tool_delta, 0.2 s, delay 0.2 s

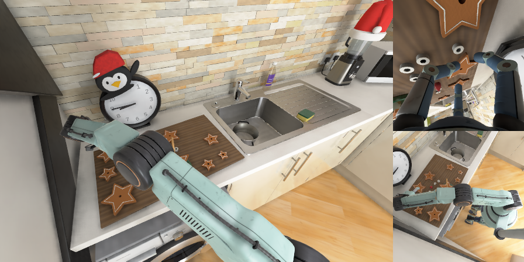R -342 577 521, 23 86 46, 13 -50 86, 54, tips 0 -5 144, 34 20 146, -52 30 147. Base. Camera 1539, 0 68 74, 100 0 0

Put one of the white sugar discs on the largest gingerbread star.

R500497504500500500497t500504498i500500500m500500500 B500500500
